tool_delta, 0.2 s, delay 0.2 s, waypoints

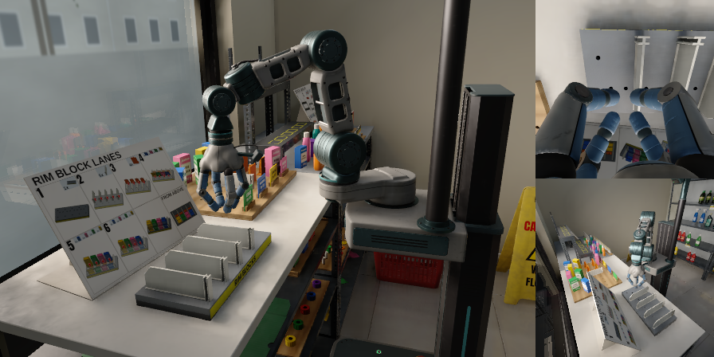R -126 393 1002, -2 100 -1, -90 -2 -43, 26, tips 0 -22 157, 23 0 157, 0 22 157, -23 0 157. Base. Camera 1395, -1 31 95, 100 4 0

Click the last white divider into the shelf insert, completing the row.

R410465474501501500499i500500500m500500500r500500500 B500500499
